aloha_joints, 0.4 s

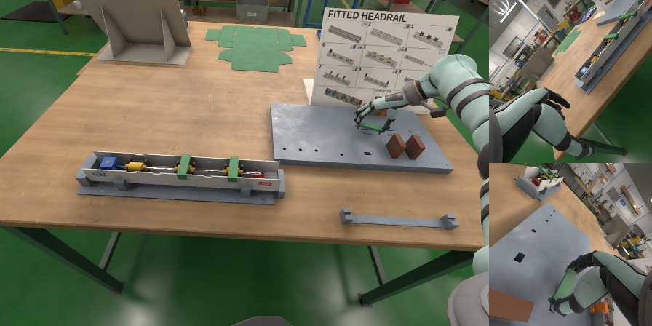R joints 54 73 -36 38 145 -95 -51, 528 -561 31, 0 0 -100, 64 77 0, 58, tips 13 5 105, 20 75 105, 5 76 105. L joints 55 113 -50 127 110 -46 25, 423 337 132, 0 0 -100, -91 42 0, 48, tips 13 2 104, 12 -80 105, 5 -36 62. Torso joints 229. Base. Head -18 42. Camera 146 -27 465, 61 -23 -76, -30 -95 4
[0.963, 1.968, -0.869, 2.225, 1.919, -0.810, 0.434, 0.59, 0.013, 0.002, 0.104, 0.012, -0.080, 0.105, 0.005, -0.036, 0.062, 0.936, 1.271, -0.635, 0.666, 2.528, -1.666, -0.894, 0.72, 0.013, 0.005, 0.105, 0.020, 0.075, 0.105, 0.005, 0.076, 0.105, 0.229, 0.000, 0.000, 0.000, -0.313, 0.729]

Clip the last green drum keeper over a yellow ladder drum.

[0.965, 1.971, -0.868, 2.225, 1.924, -0.811, 0.432, 0.59, 0.013, 0.002, 0.104, 0.013, -0.080, 0.104, 0.005, -0.036, 0.061, 0.858, 1.458, -0.633, 1.166, 2.467, -1.429, -0.579, 0.53, 0.015, 0.036, 0.099, 0.019, 0.059, 0.105, 0.005, 0.060, 0.103, 0.228, 0.000, 0.000, 0.000, -0.313, 0.729]
